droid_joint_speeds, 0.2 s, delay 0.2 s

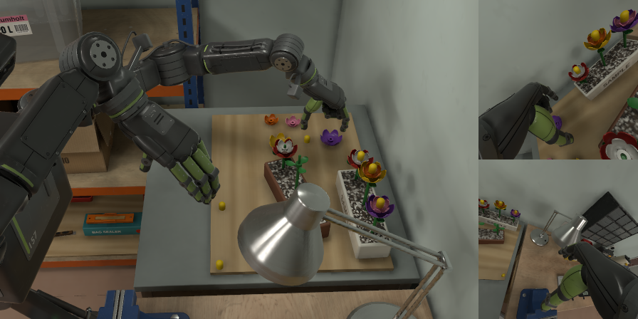R joints 147 20 -95 91 -74 100 -98, 401 -50 396, 0 0 -100, 97 -25 0, 96, tips 15 -12 123, 21 106 124, 4 106 125, -13 107 122, -28 104 102. L joints 88 47 -67 64 67 -74 17, 649 386 148, -1 3 -100, -100 -6 1, 53, tips 15 1 124, 16 -91 125, 6 -43 75, -10 -41 66, -21 -39 59. Torso joints 378. Base. Camera 567 -610 998, -9 71 -70, 99 13 0

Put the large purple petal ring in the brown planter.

[0.00, 0.00, 0.00, 0.00, 0.00, 0.00, 0.00, 0.00, 0.000, 0.000, 0.000, 0.000, 0.000, 0.000, 0.000, 0.000, 0.000, 0.000, 0.000, 0.000, 0.000, 0.000, 0.000, -0.03, -0.12, -0.05, -0.41, -0.30, 0.07, 0.41, 0.55, 0.000, -0.016, 0.000, 0.000, 0.008, -0.001, 0.000, 0.000, 0.000, 0.000, 0.000, 0.000, 0.000, 0.000, 0.000, 0.000, 0.000, 0.000, 0.00]
